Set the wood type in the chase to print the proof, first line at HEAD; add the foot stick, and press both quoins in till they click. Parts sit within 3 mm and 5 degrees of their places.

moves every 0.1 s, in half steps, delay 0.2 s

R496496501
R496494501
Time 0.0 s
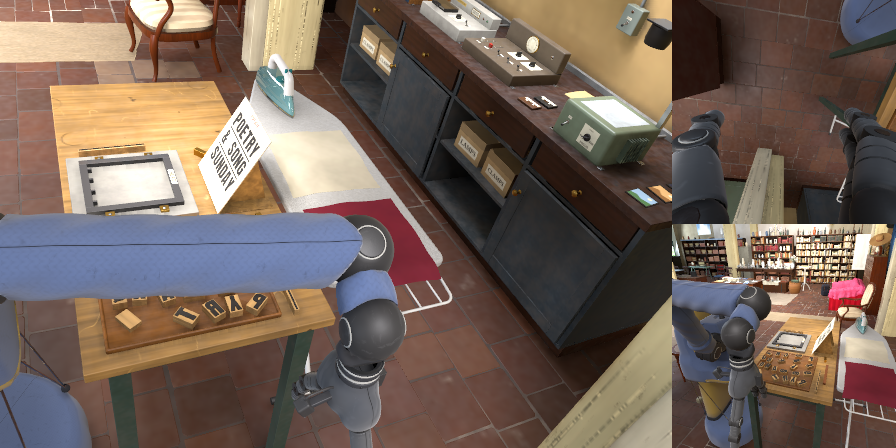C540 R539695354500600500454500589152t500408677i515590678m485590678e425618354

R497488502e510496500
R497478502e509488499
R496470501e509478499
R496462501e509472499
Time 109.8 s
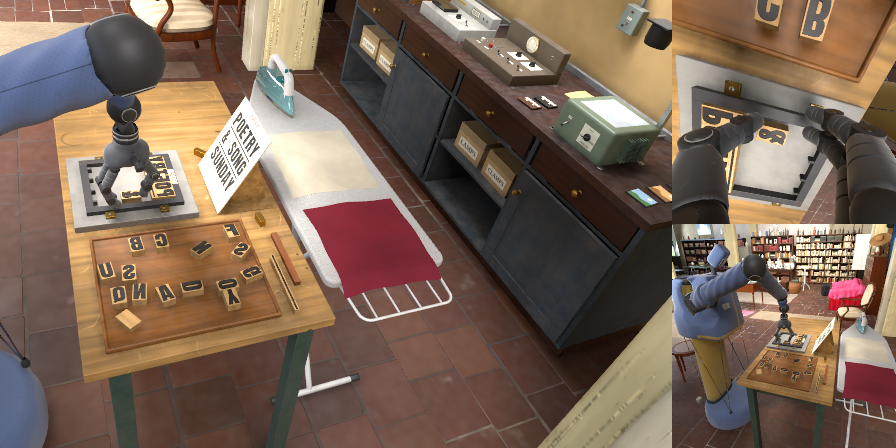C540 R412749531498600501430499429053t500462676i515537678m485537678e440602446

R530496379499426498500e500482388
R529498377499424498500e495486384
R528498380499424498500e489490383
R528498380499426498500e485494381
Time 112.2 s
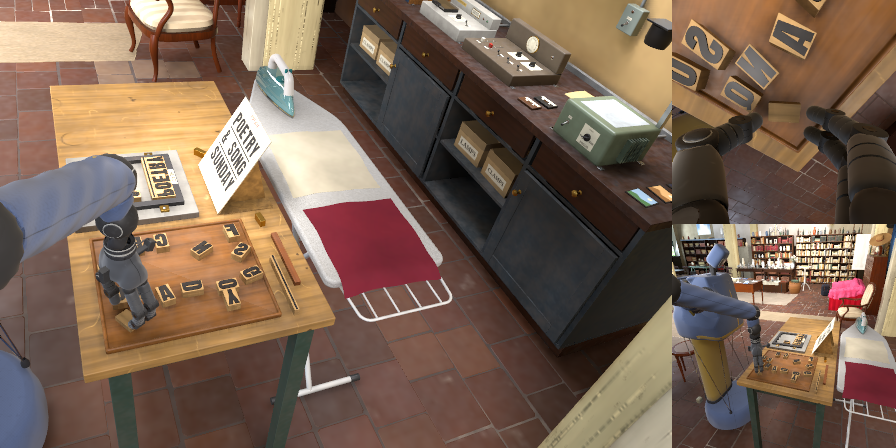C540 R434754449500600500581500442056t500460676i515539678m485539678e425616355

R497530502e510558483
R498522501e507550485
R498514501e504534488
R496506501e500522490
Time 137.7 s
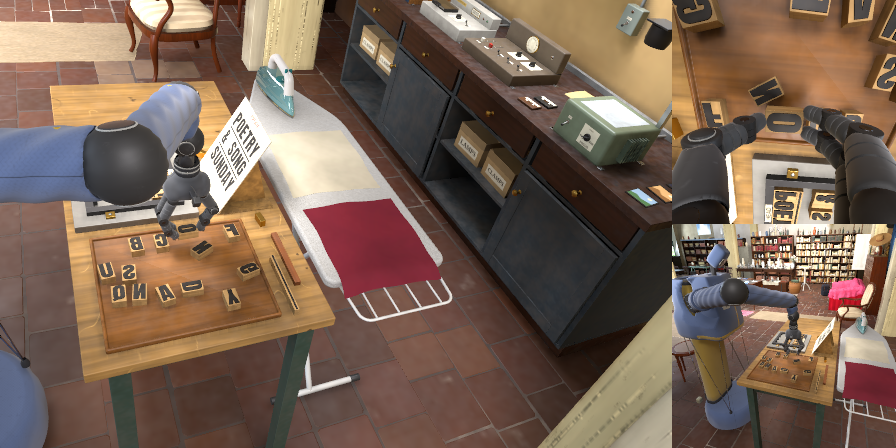C540 R448748520501600500409501458046t500465676i515534678m485534678e449625418

R403498595e498504602
R403498595e495506604
R403496595e479476613
R407498590e472468610
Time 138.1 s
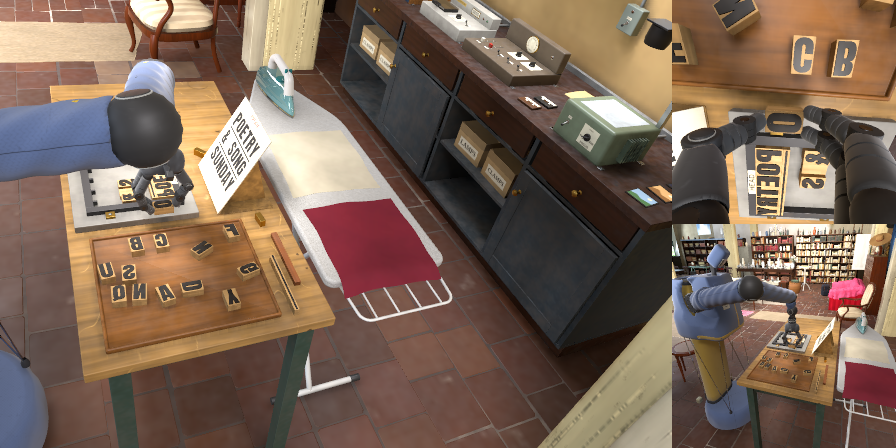C540 R425748543500600500409500459046t500465676i515534678m485534678e449625442

R410498587e473486604
R422496577e478504587
R432498567503502500500e480510573
R445500553
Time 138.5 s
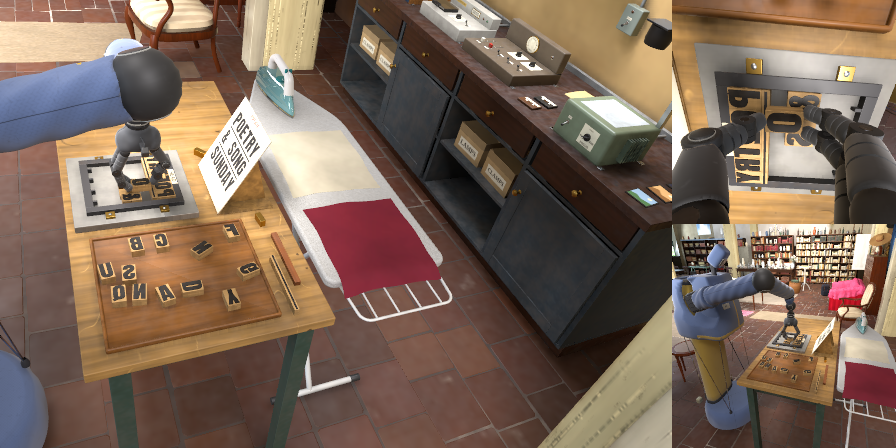C540 R408748561500600499409500459046t500465676i515534678m485534678e442620465

R455502544
R464506532500500500500
R478508520
R488506511
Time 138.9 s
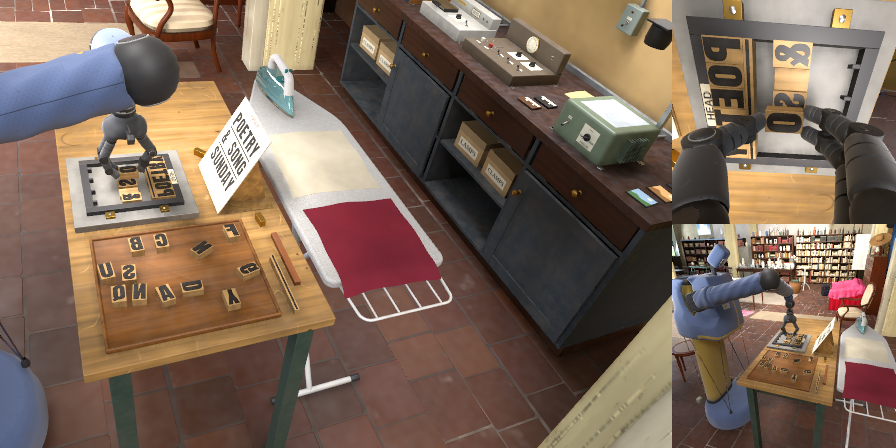C540 R400749569500600500408500460046t500465676i515534678m485534678e439622477

hold
hold
hold
hold
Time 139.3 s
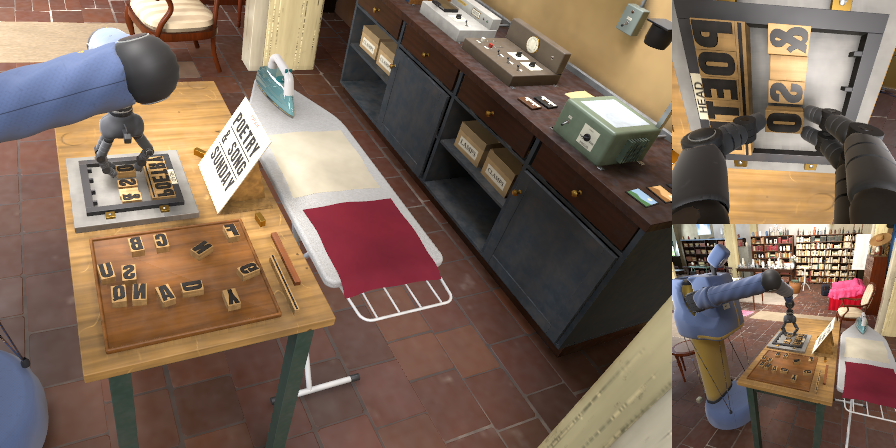C540 R399750571500600500408500460046t500465676i515534678m485534678e439623479

R497506502
R497516502499498498500
R498522501
R498522501
R499516498
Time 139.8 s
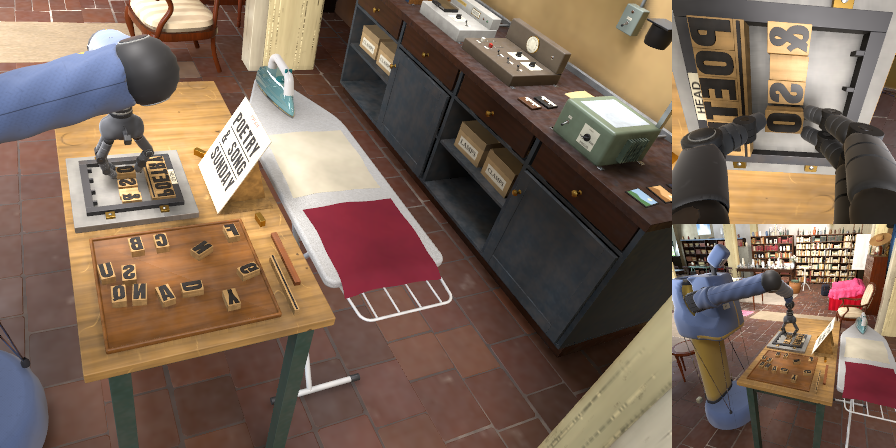C540 R399752571500600500409500459046t500465676i515534678m485534678e439625480

R498510497
R499502496
R499500496
hold
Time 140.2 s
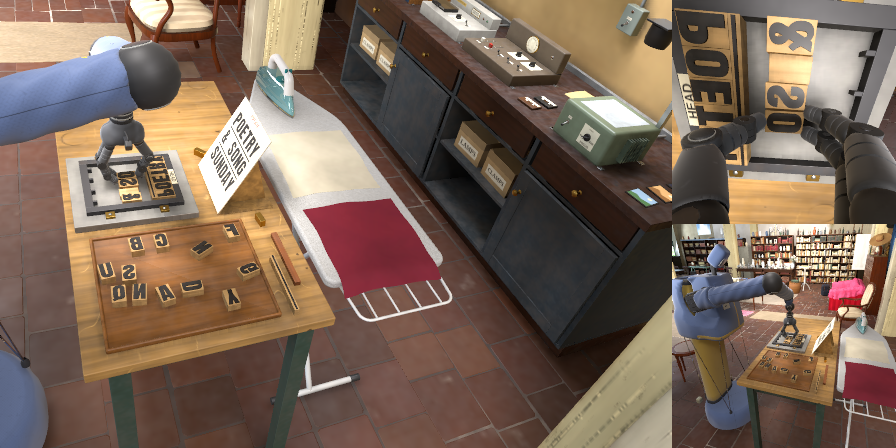C540 R399756570501600500409500459046t500465676i515534678m485534678e439627480

R497500500
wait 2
Rt500505499i500496499m500497499
Rt500501500i500500501m500500501
Rt500499500i500502500m500502500
Rt500497500i500503500m500503500
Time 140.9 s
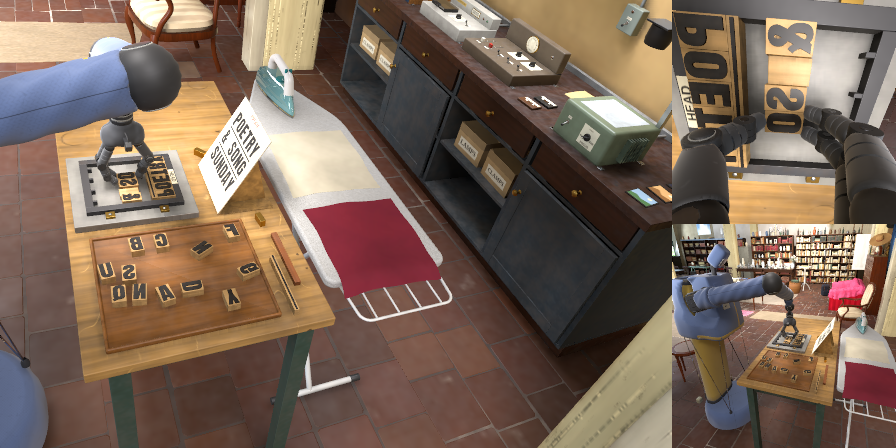C540 R399756570501600500409500459049t500464676i515535679m485535678e439627480

hold
hold
R498494501
R498486501
R499474498
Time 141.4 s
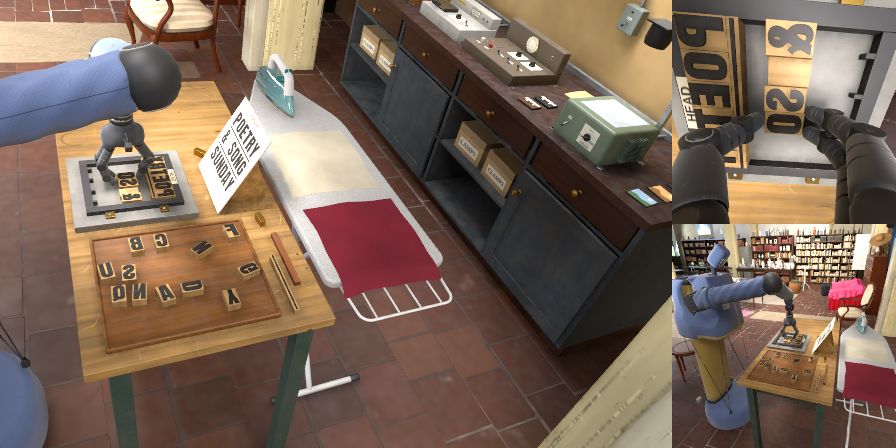C540 R399756570501600500409500459053t500462676i515537678m485537678e439627480

R502464496t500499500e498474487
R514464488500496500500
R529474475500492500500
R546484458500488500500
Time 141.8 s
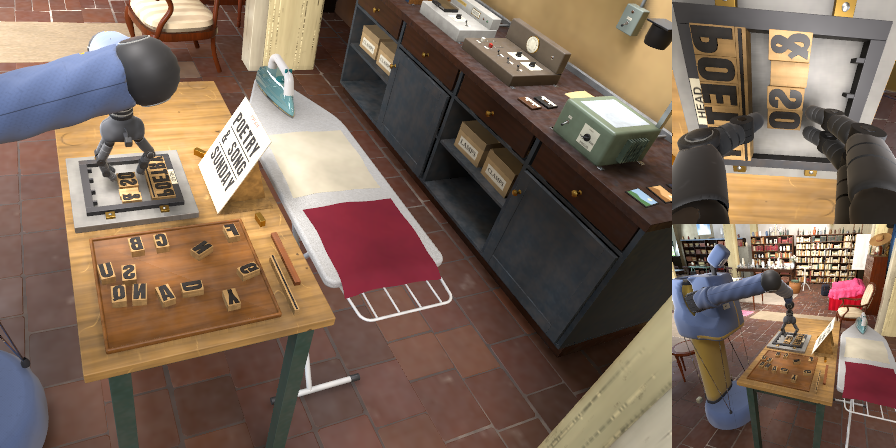C540 R401750568501600500409501458054t500461676i515537678m485537678e439622477

R564494441500484500500
R582498428500480500500e525490410
R592498419498478501500e523490401
R597496415500476500500e520492396
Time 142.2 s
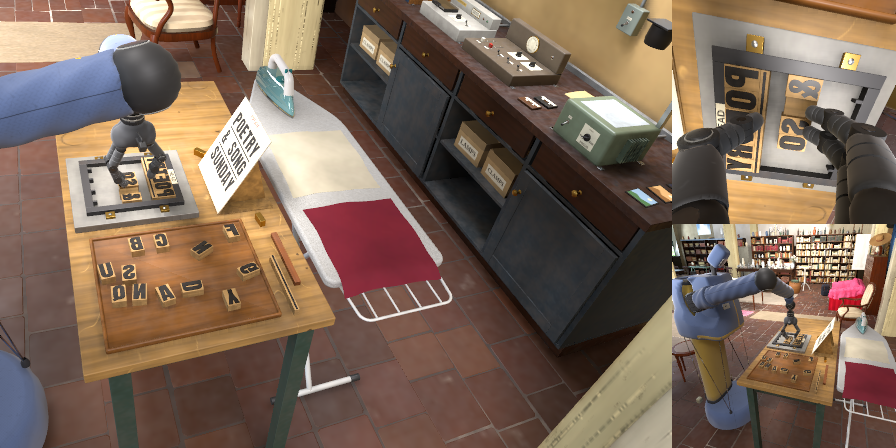C540 R417748554500600500416500446054t500461676i515537678m485537678e443619461

R597498412500476500500e516492394
R601498410499476498500
R600496413499476498500
R597496415499476498500
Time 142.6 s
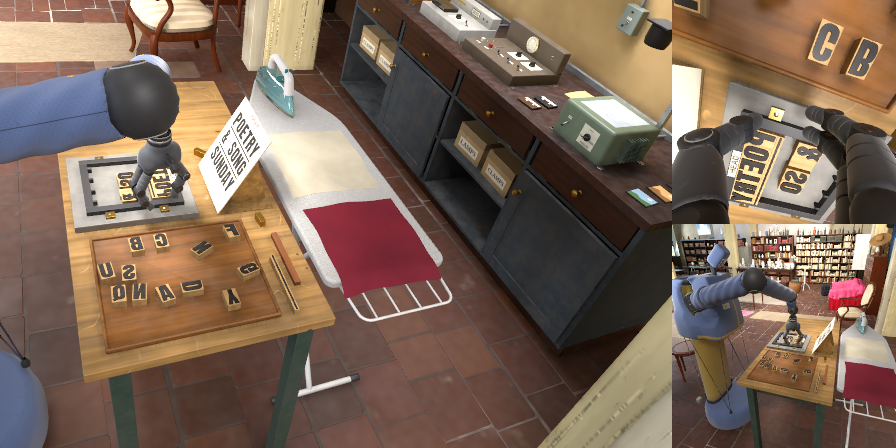C540 R435748537500600500425500433054t500461676i515537678m485537678e446617438

R592498419500478500500e500498420
R580502429500480500500
R565508442499484498500
R545516459499488498500
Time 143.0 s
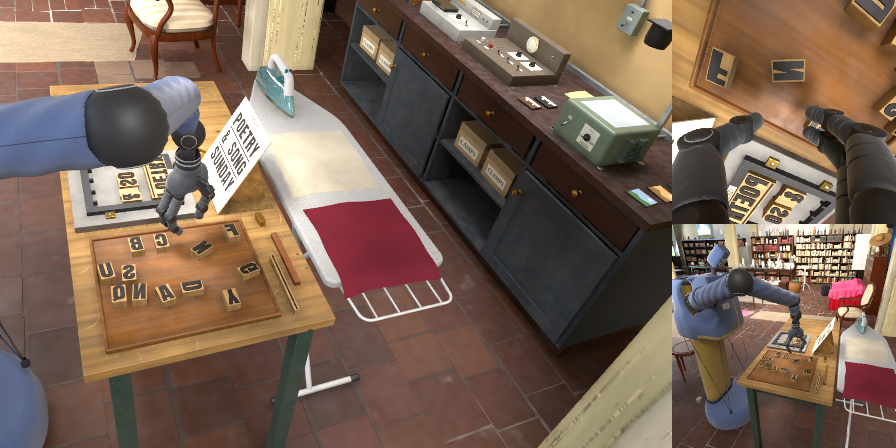C540 R456749519499600501438500422054t500461676i515537678m485537678e446616420

R530516474499492498500
R515510487
R504502495
hold
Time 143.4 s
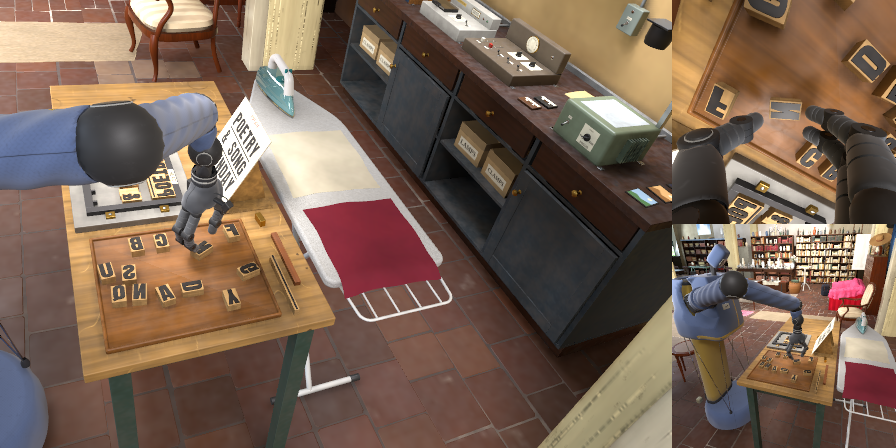C540 R463752512499600500443500418054t500461676i515537678m485537678e447618415

hold
hold
R497508502t500498500i500502500m500502500
R497520502
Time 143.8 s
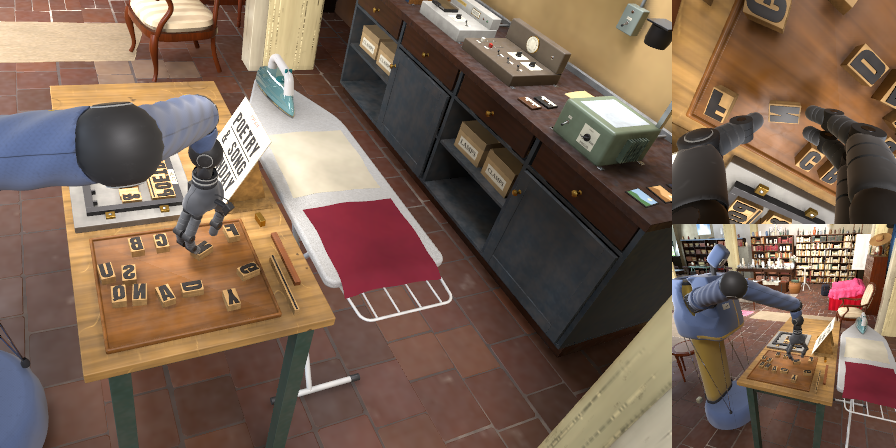C540 R463752511500600500443500418054t500461676i515537678m485537678e447618414

R498528501500502500500t500499500
R498528501e506518505
R497524502
R497514502
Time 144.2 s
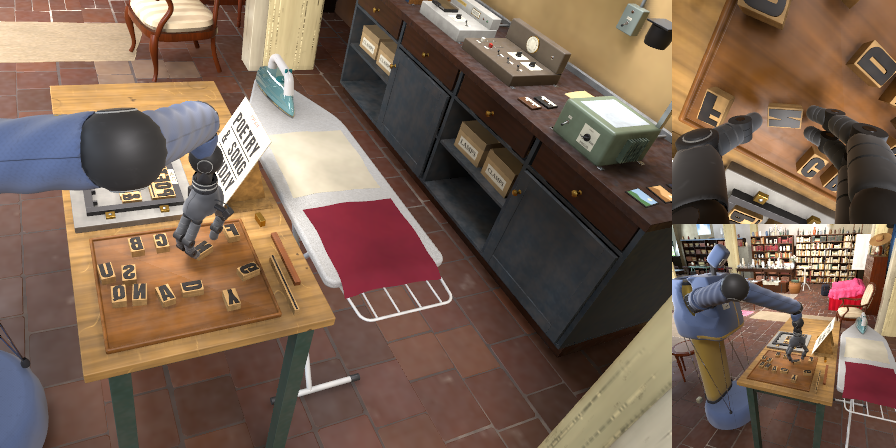C540 R463758511499600500442499418057t500460676i515539678m485539678e448622416

hold
hold
hold
Rt500508500i500491500m500492500
Rt500501500i500498500m500499500
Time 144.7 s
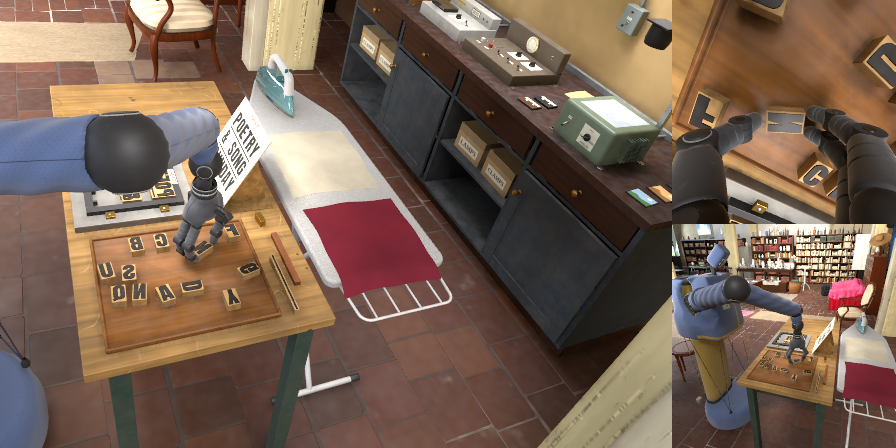C540 R463760512500600500442500418056t500460676i515539678m485539678e448623416

Rt500505499i500496499m500496499
Rt500501500i500499500m500499500
Rt500505499i500495499m500496499
Rt500508499i500493499m500494499
Rt500510498i500492498m500492499
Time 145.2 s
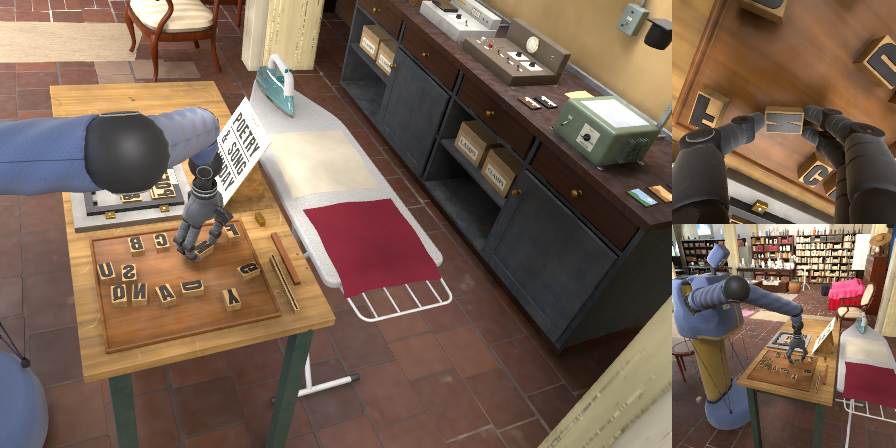C540 R463760512500600500442500418048t500464676i515535678m485535678e448623416

hold
R498492501i500492498m500492499
R497484502
R490470507
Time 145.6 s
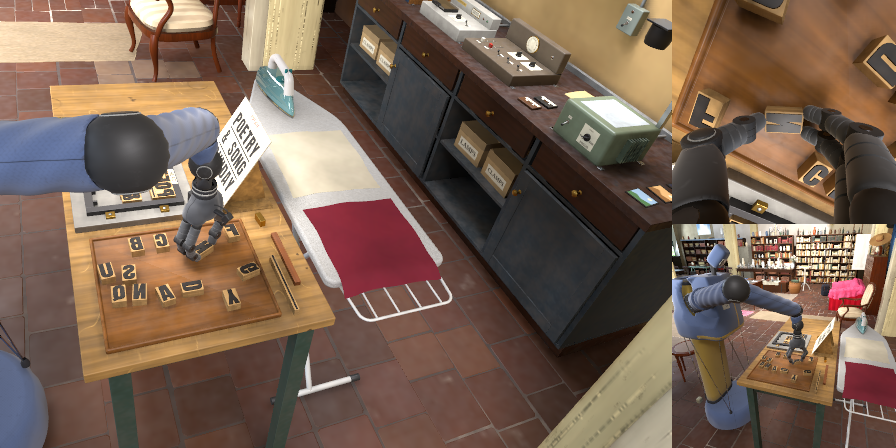C540 R463759512499600500442500418046t500465676i515533678m485534678e448622416

R481456515500504500500t500510498
R467450530500508500500
R449454546500510500500
R432468563499514498500e497486556
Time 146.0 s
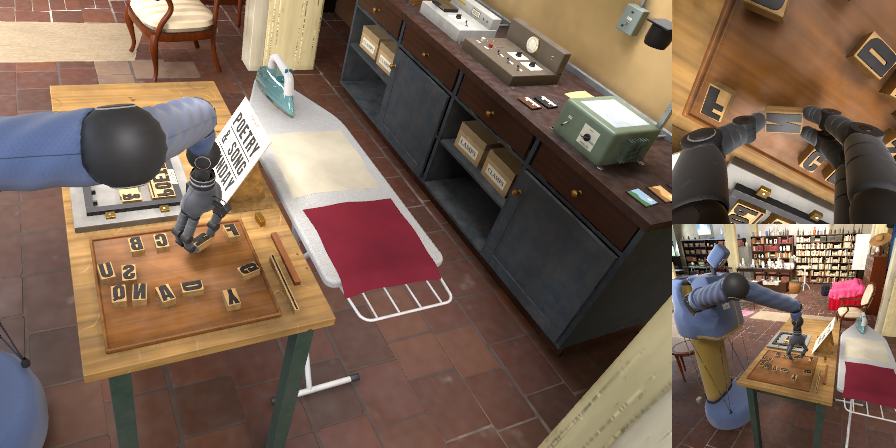C540 R460752515500600501440500420046t500465676i515533678m485534678e447619417

R416480578500518500500e498492574
R404492589500520500500e499502589
R399496593500522500500e498510594
R396498595500524500500e495514601
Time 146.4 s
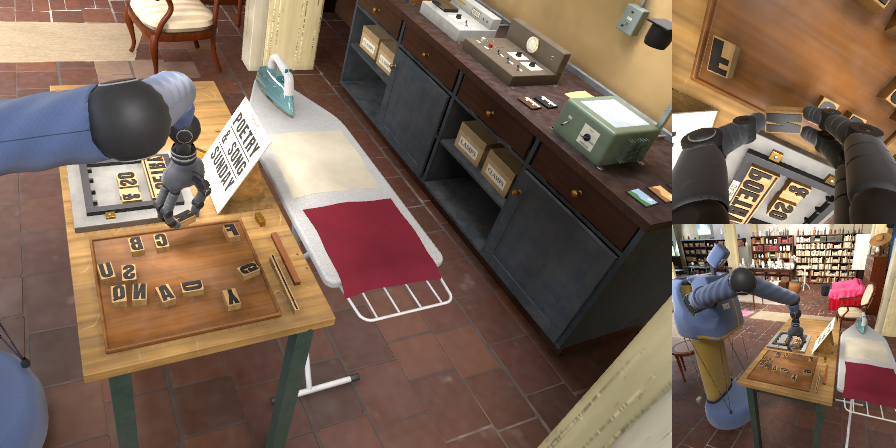C540 R444748531501600500430501428046t500465676i515533678m485534678e447616432

R394498596501524502500e492516603
R396498595501522502500e486516605
R397498597500522500500e481518609
R399500593500522500500e477518606
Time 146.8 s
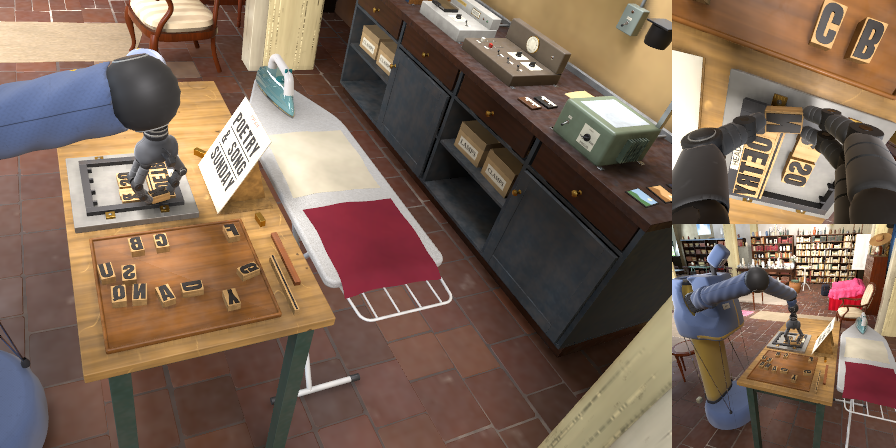C540 R422747552500600500419500442046t500465676i515533678m485534678e444618455

R404498587500520500500e474516599
R419498576503518500500e474516584
R433504561503514500500
R451506544501510502500
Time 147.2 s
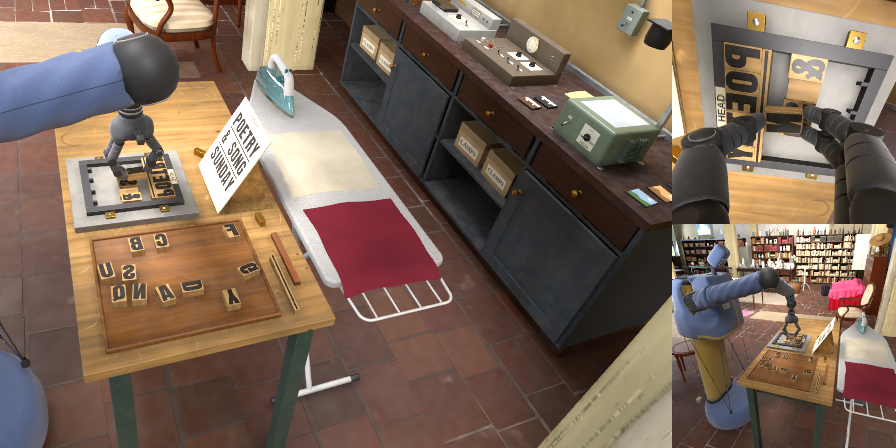C540 R403748571501600500411501455046t500465676i515533678m485534678e438620477

R468508527500508500500
R481506515
R492502506
hold
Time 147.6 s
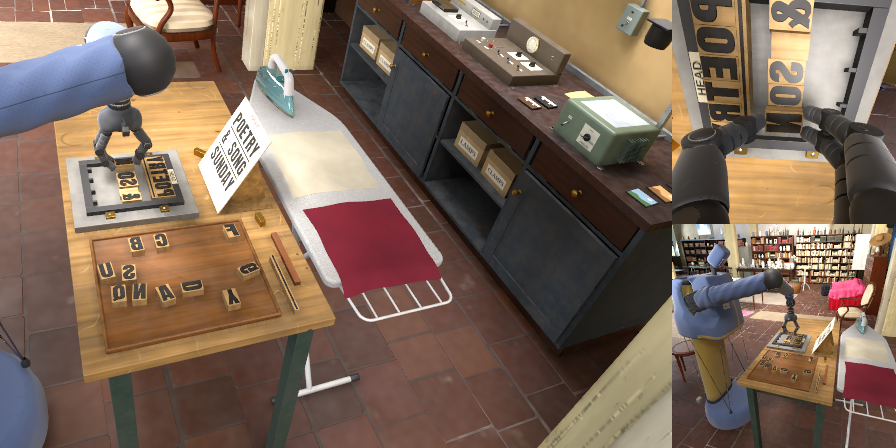C540 R395750578501600500408501460046t500465676i515533678m485534678e436623486

hold
hold
hold
R498498501
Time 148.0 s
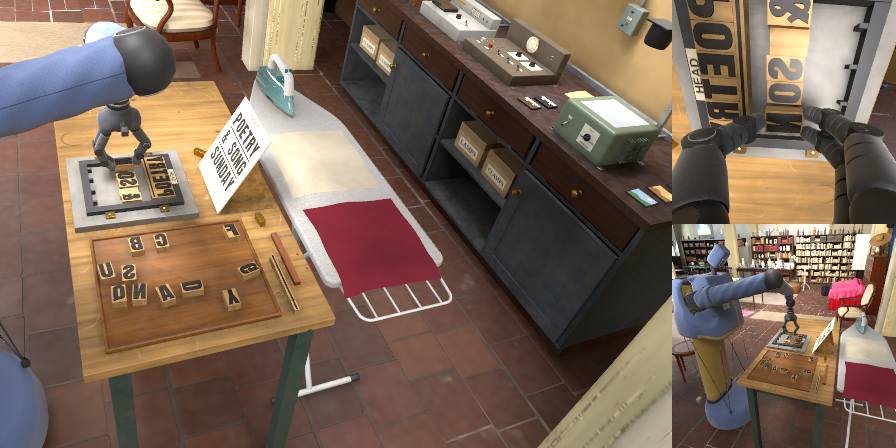C540 R395750578501600500408501460046t500465676i515533678m485534678e436623486

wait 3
R497508500503502500500
R498518501504502502500
R498524501502502503500
R498524501501500502500
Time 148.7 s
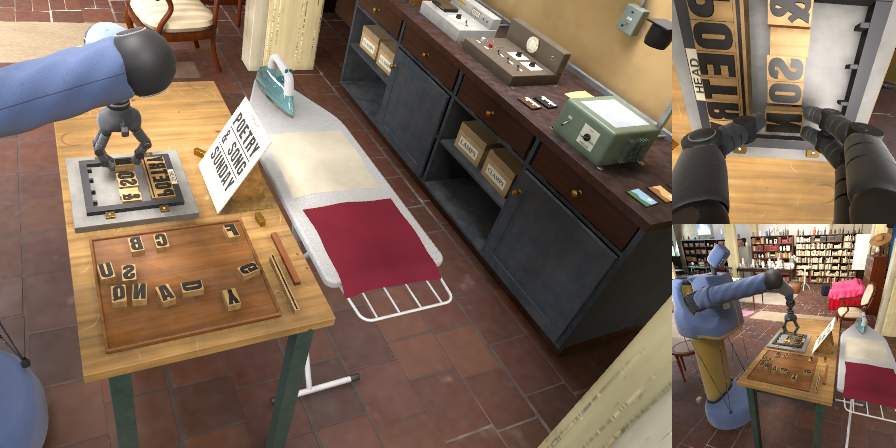C540 R395751578500600501408501461046t500465676i515533678m485534678e437625485

R497516500
R498508497
R498502494
R499500496
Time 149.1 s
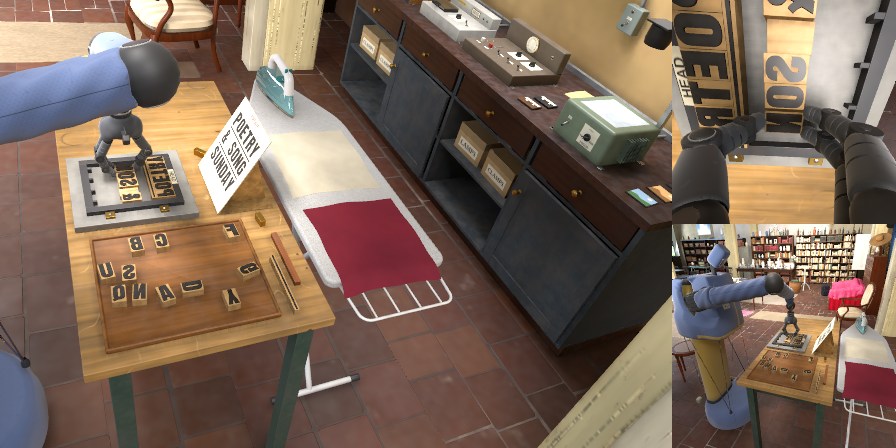C540 R395755578499600502408500461046t500465676i515533678m485534678e438628484

R499500498
hold
hold
R499500498t500507498i500495499m500494498
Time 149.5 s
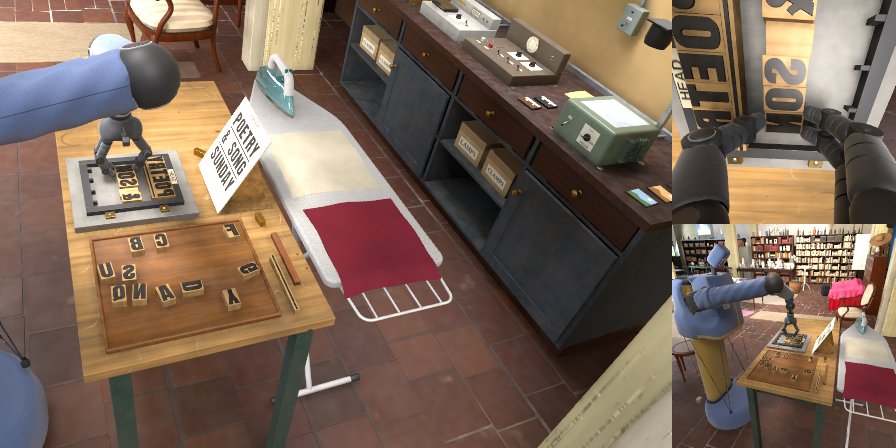C540 R396756577499600502408500461047t500465676i515534678m485534678e438629484

Rt500502500i500498500m500498500
Rt500499500i500501500m500501500
Rt500498500i500502500m500502500
Rt500498500i500503500m500503500
Ri500502500m500502500
R497496502t500499500
R497490502t500499500
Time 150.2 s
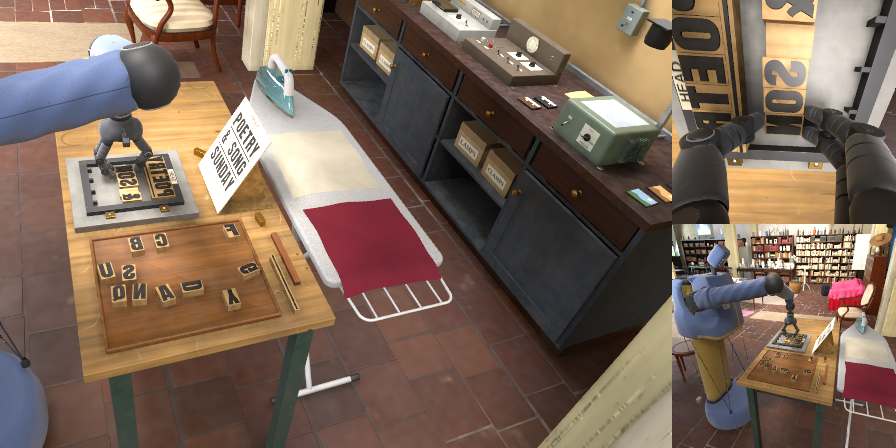C540 R396756576499600502408500461052t500462677i515537678m485537678e438629484

R496480501
R499468498500502500500
R504462495500506500500
R516470489500514500500e504482478
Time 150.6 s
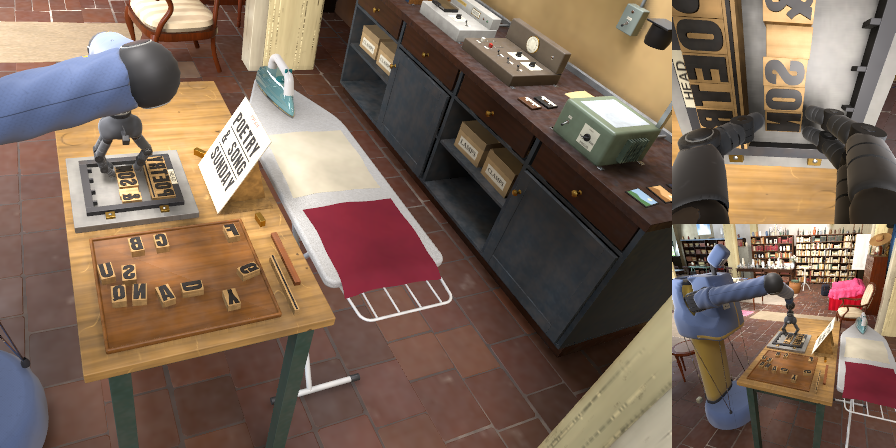C540 R396752576499600502407500462053t500462676i515537678m485537678e438627483

R528480481500524500500
R541490469500534500500
R552496459500544500500
R567498449498556501500
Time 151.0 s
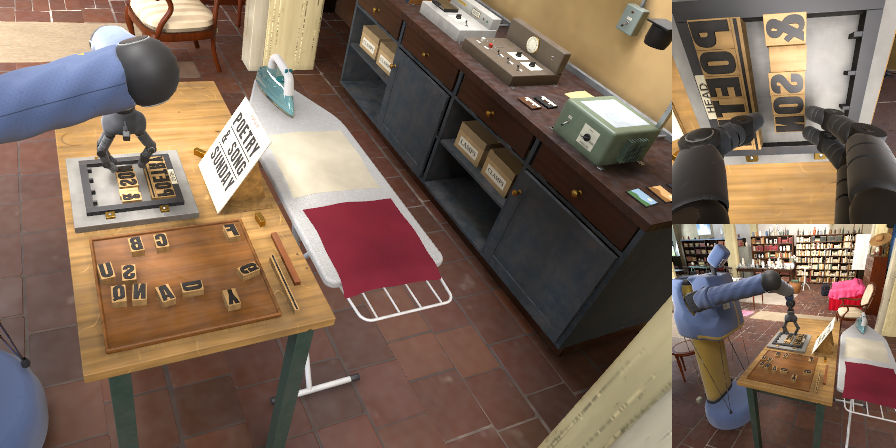C540 R403748571500600503402500482053t500462676i515537678m485537678e440624475

R578498438497566500500e526506426
R590498430497576500500e517478420
R598496424500584500500e516480411
R603496421500586500500
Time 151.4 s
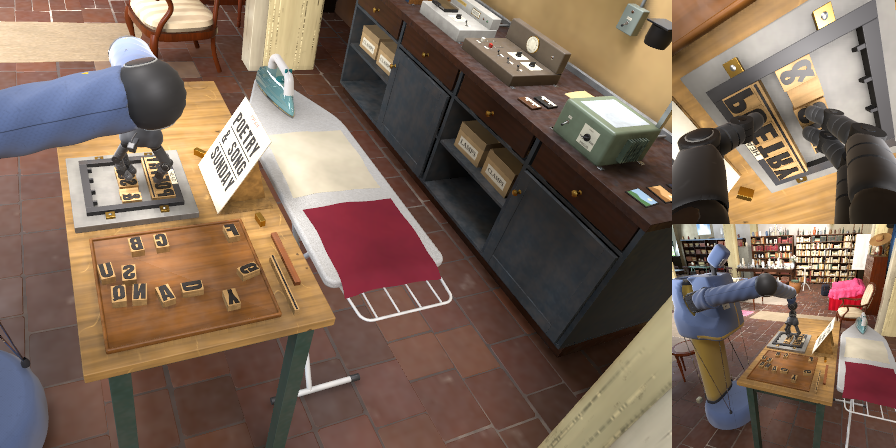C540 R422748556500600502406500534053t500462676i515537678m485537678e445624459

R605498419498588501500
R606500418498588501500e512508413
R606498421497588500500e502484423
R606494421499588498500e502494423
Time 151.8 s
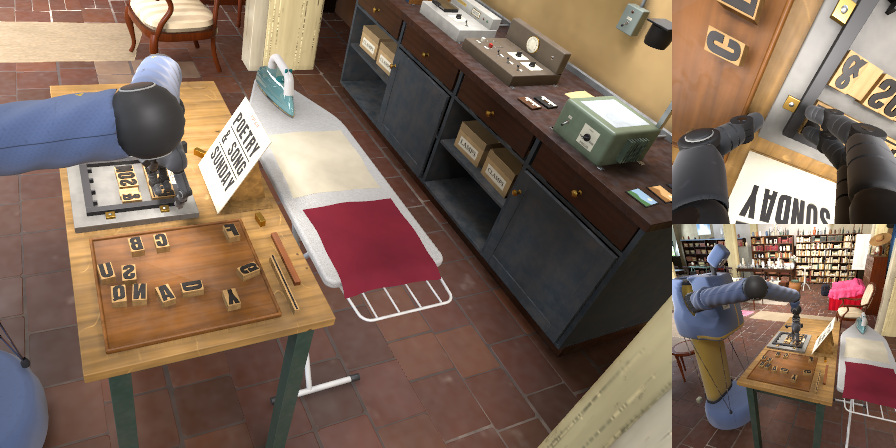C540 R442749540500600501439499579053t500462676i515537678m485537678e449625438

R603496421499588498500e507516419
R606498418500588500500e507526422
R606498418498588501500e505530431
R598498424498582501500e502524440
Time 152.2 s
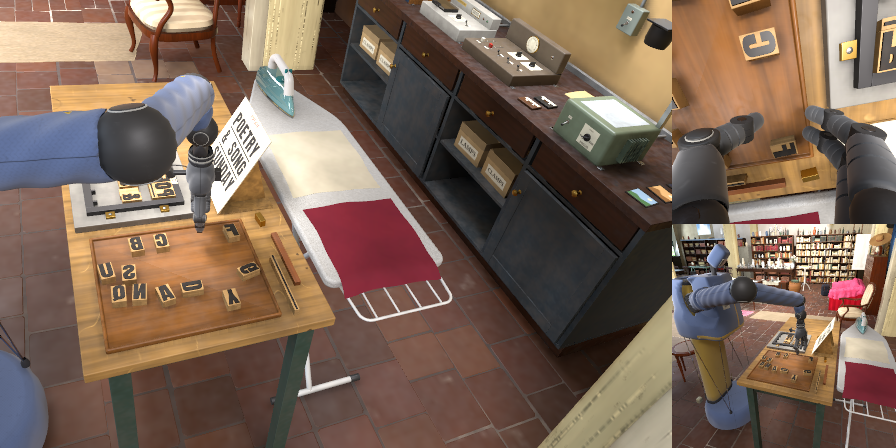C540 R468748520500600501510499600053t500462676i515537678m485537678e450626420

R591496431499576498500e496496459
R580496439499568498500e494490467
R567496449499556498500e498504472
R553506458499546498500e502520479
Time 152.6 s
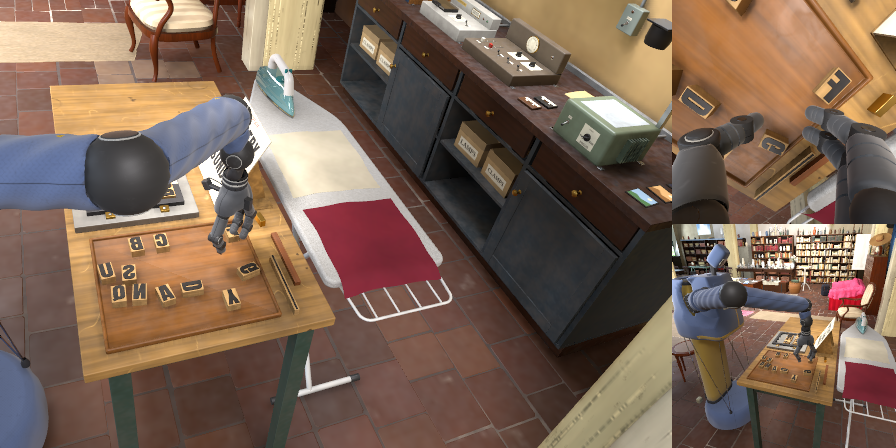C540 R485748507500600500556500583053t500462676i515537678m485537678e449627410

R540512470499534498500e503522483
R527514479500524500500e504522492
R514510488500514500500
R505504497500506497500
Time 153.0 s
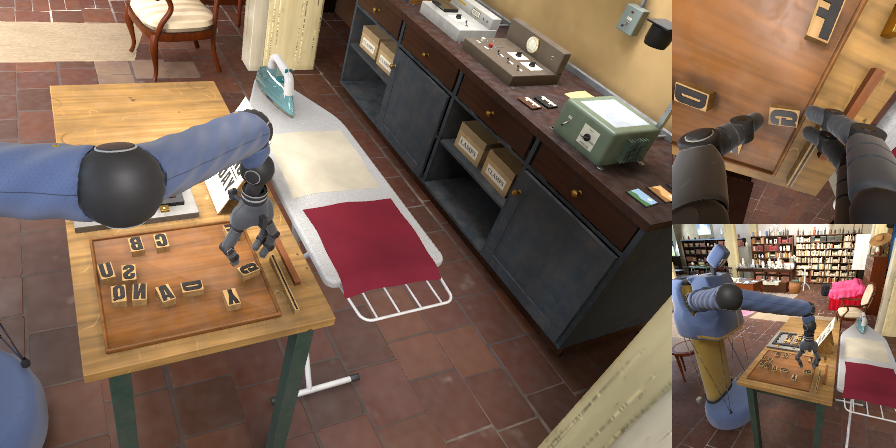C540 R495751498499600500577501564053t500462676i515537678m485537678e449630406

R498500501
hold
hold
R497508500t500498500i500502500m500502500
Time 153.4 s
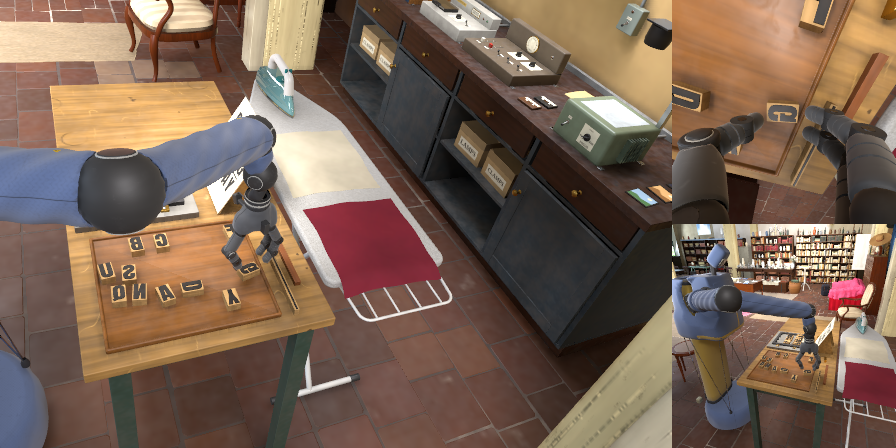C540 R495752498500600500578500563053t500462676i515537678m485537678e449631405

R496518498
R497526500
R497528502
R497524502
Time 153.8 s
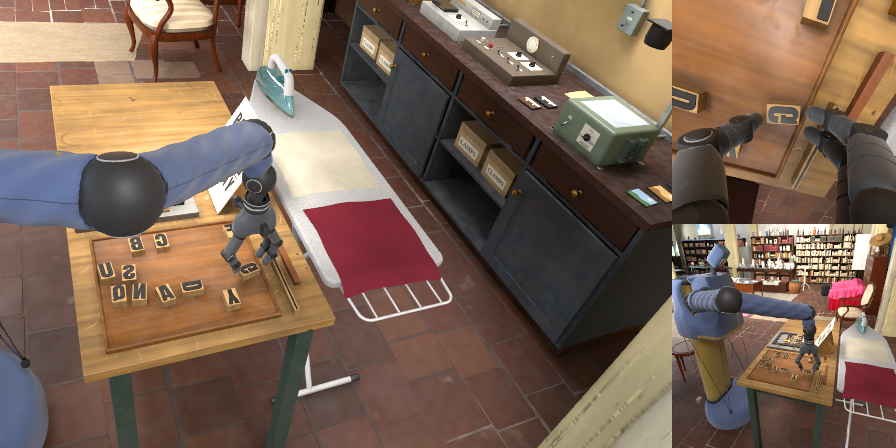C540 R495757498500600500578500563056t500460676i515538678m485539678e450633405

R497514502
hold
hold
R497498500
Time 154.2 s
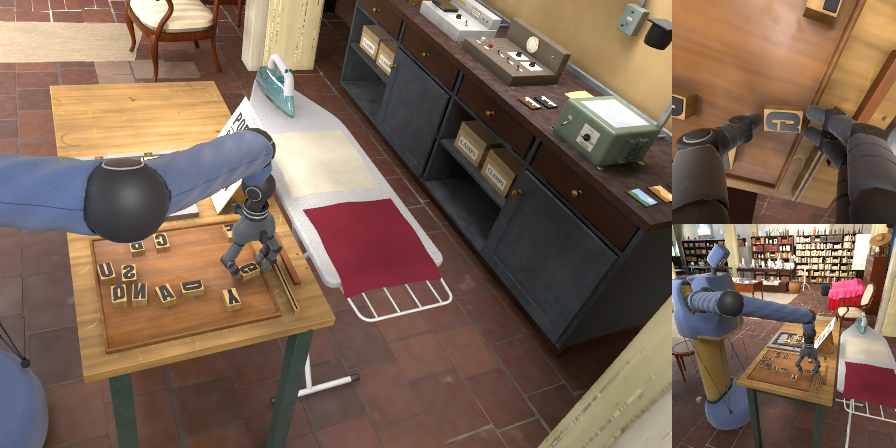C540 R495760498500600500578500563056t500460676i515539678m485539678e450636406

hold
Rt500504500i500496500m500496500
Rt500507500i500494500m500494500
Rt500503500i500498500m500497500
Rt500502499i500499499m500496499
R496496501t500502499i500499499
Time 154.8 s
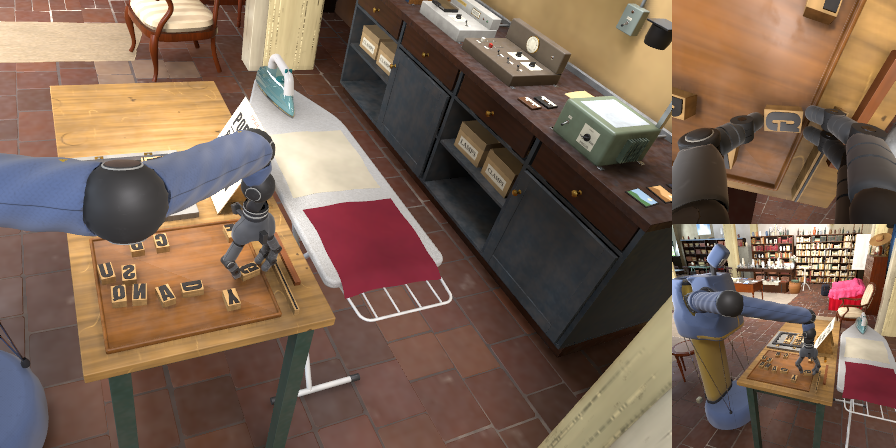C540 R495760498500600500578499563050t500464677i515535678m485538678e450636405

R496488501t500501499
R494478502498498501500t500501500e499488508
R489462508500494500500t500505500i500495500m500495500e497478510
R480450517500486500500t500506499
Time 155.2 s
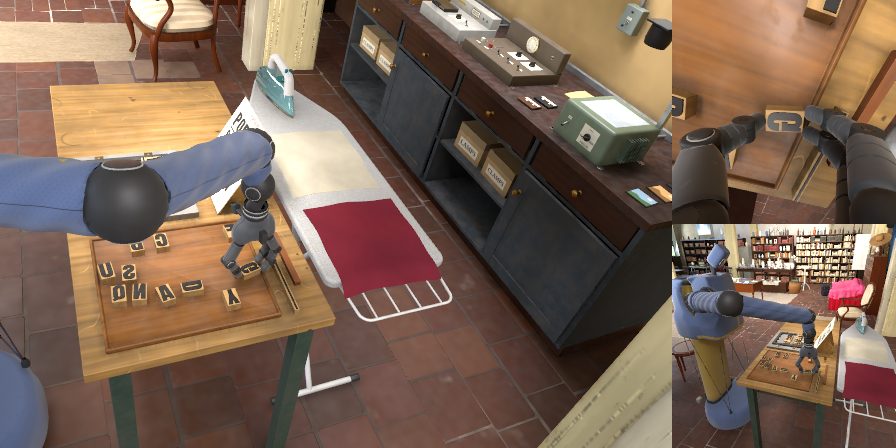C540 R495758498500600500578500563049t500464676i515536677m485536678e450634406

R468448525500476500500t500507499i500494500m500495500
R456460535498468501500t500508498i500493499m500493499
R443474547498458501500t500509498i500492498m500492498
R431488555500448500500t500510497e500482539
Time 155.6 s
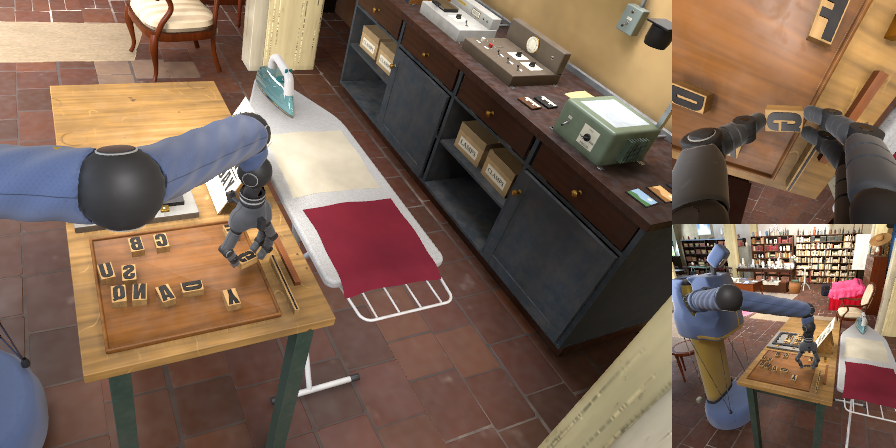C540 R490750502500600500569500573047t500465676i515534678m485535678e449628408

R417496566500436500500t500510498e500480549
R405496574500428500500e499480562
R396496582500422500500e498482570
R394496586500418500500e496482581
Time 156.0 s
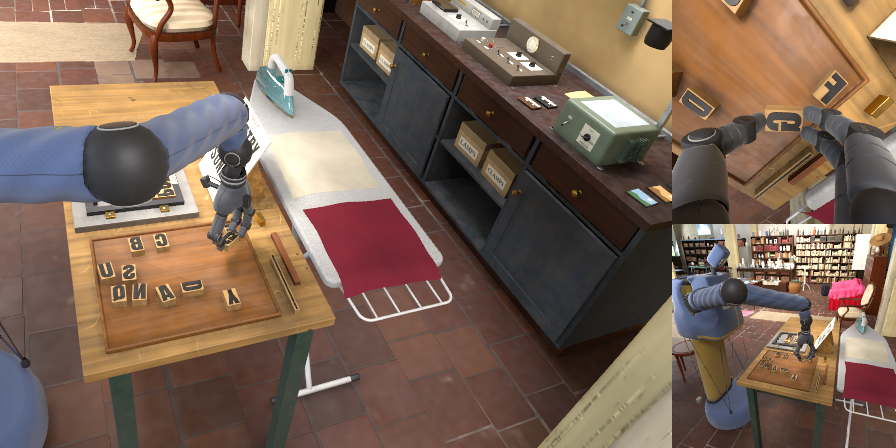C540 R475748515500600500533500595046t500465676i515534678m485534678e449623418

R389498590498416501500e493482588
R389498590498416501500e489480593
R389498590500416500500e485480594
R389496590501416502500e482480596
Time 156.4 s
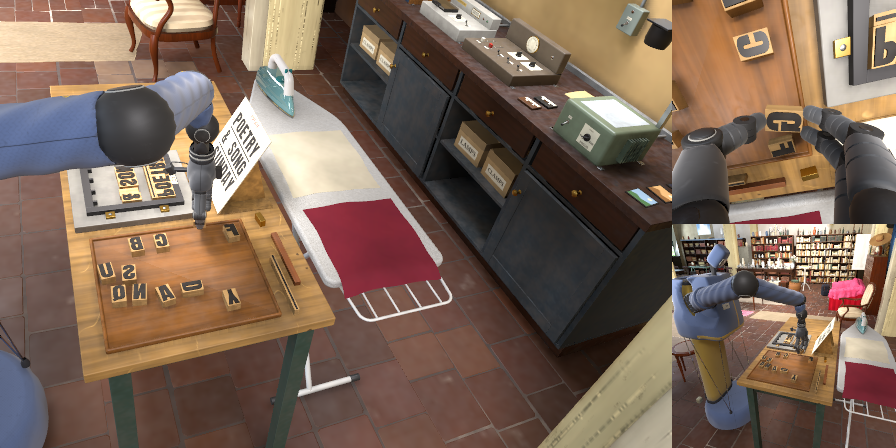C540 R453748534500600499472501596046t500465676i515534678m485534678e447618437

R388498588501414502500e477482599
R390498587500416500500e470482604
R390498587500416500500e464484606
R393496587500416500500e459484605
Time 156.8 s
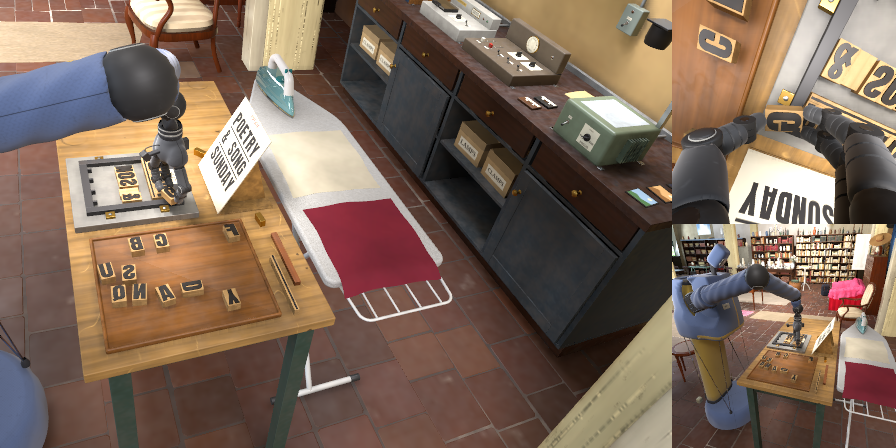C540 R427748555501600499416501554046t500465676i515534678m485534678e441612460

R398498581500422500500e457486599
R408498574501430502500e457488589
R418498565501438502500
R433498554501448502500
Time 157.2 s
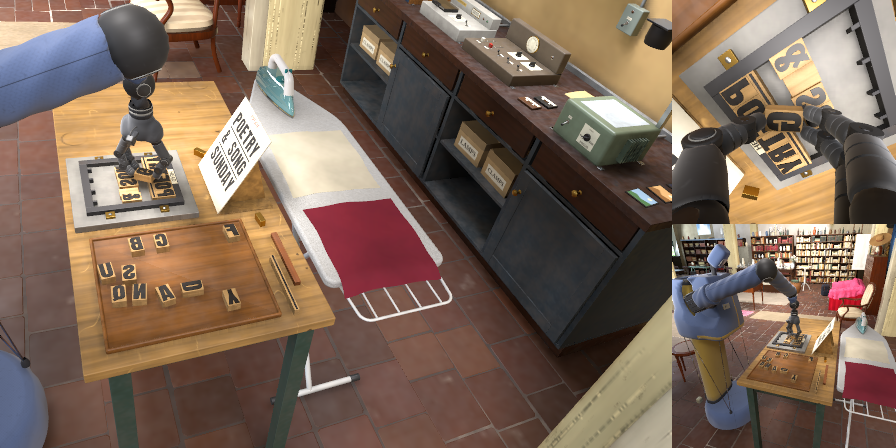C540 R408748571501600499400501505046t500465676i515534678m485534678e431608482

R445502543500458500500
R458504534500468500500
R470508523503478500500
R480508514503486500500
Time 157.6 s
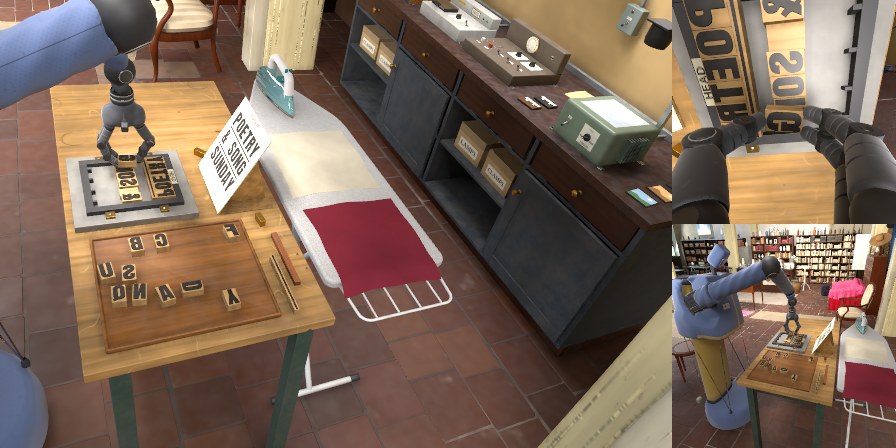C540 R395748583501600499405501468046t500465676i515534678m485534678e424607494

R491504504
hold
hold
R498502501
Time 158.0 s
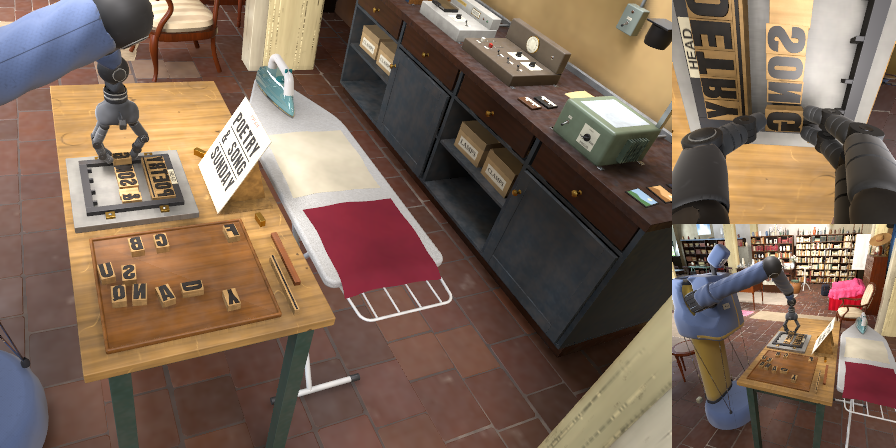C540 R392750585501600500408501460046t500465676i515534678m485534678e424607496

R500508503
R500510503
R500506503
R499502498
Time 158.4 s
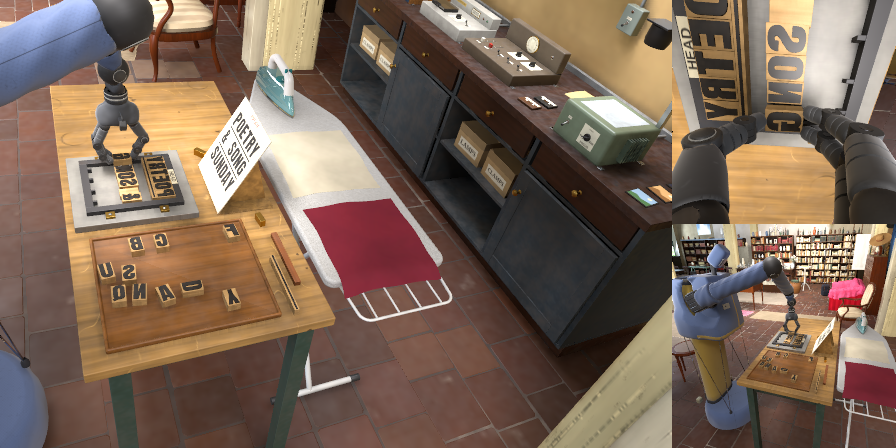C540 R392751586500600500408501460046t500465676i515534678m485534678e424609497

R499500496e499496498
R500498493e499498498
R501498494
R500504497
